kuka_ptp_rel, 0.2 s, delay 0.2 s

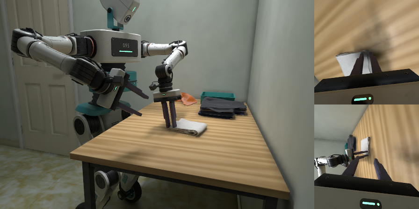R joints 90 68 -107 77 -23 69 -7, 499 -280 946, 10 86 -51, -6 -50 -86, 58. L joints 92 0 -113 81 83 -66 -5, 487 -44 805, 21 1 -98, -98 -2 -21, 24. Torso joints 343. Base. Camera 997 -857 1120, -58 79 -22, 80 59 2

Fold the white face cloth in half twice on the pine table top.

L: PTP_REL {A1 0.21, A2 -0.41, A3 -0.48, A4 0.75, A5 -1.23, A6 0.02, A7 1.60}
L: GRIP(17.4)
